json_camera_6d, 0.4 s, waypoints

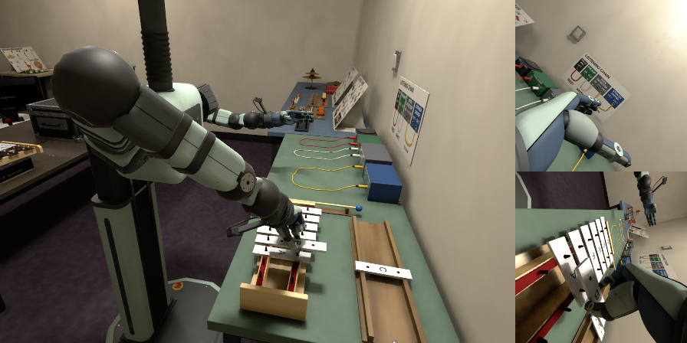R 87 159 671, 42 85 31, 20 -42 88, 15, tips 13 21 105, 13 59 106, 5 38 55, -8 35 50. L 153 -195 1080, 53 23 -82, -84 24 -48, 81, tips 13 10 103, 18 -89 104, 3 -89 105, -11 -90 102. Base. Camera 528, 2 -90 -43
{"right": {"position": [0.087, 0.159, 0.671], "rotation": [-0.887, 0.306, 0.346, 0.200, -0.421, 0.885], "gripper": 0.015, "thumb": [0.013, 0.021, 0.105], "index": [0.013, 0.059, 0.106], "middle": [0.005, 0.038, 0.055], "ring": [-0.008, 0.035, 0.050]}, "left": {"position": [0.153, -0.195, 1.080], "rotation": [-0.090, -0.942, -0.322, -0.845, 0.244, -0.476], "gripper": 0.081, "thumb": [0.013, 0.010, 0.103], "index": [0.018, -0.089, 0.104], "middle": [0.003, -0.089, 0.105], "ring": [-0.011, -0.090, 0.102]}, "base": [0.000, 0.000, 0.000]}

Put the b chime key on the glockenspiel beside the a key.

{"right": {"position": [0.046, 0.181, 0.655], "rotation": [-0.890, 0.301, 0.344, 0.203, -0.414, 0.887], "gripper": 0.000, "thumb": [0.013, 0.030, 0.103], "index": [0.014, 0.051, 0.104], "middle": [0.005, 0.038, 0.055], "ring": [-0.008, 0.035, 0.049]}, "left": {"position": [0.153, -0.195, 1.080], "rotation": [-0.090, -0.942, -0.322, -0.844, 0.244, -0.477], "gripper": 0.081, "thumb": [0.013, 0.010, 0.103], "index": [0.018, -0.089, 0.104], "middle": [0.003, -0.089, 0.105], "ring": [-0.011, -0.090, 0.102]}, "base": [0.000, 0.000, 0.000]}
